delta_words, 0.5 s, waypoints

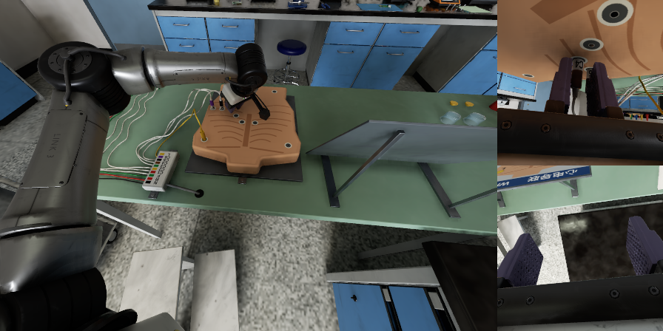R 565 29 65, 2 91 42, 100 0 -6, 94. L -52 345 483, -33 86 38, -76 0 -65, 20. Camera 428, 0 83 56, 100 0 0

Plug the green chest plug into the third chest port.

R right 0 cw 1 L left 33 up 90 away 17 tipaway 4 ccw 12 tipright 13
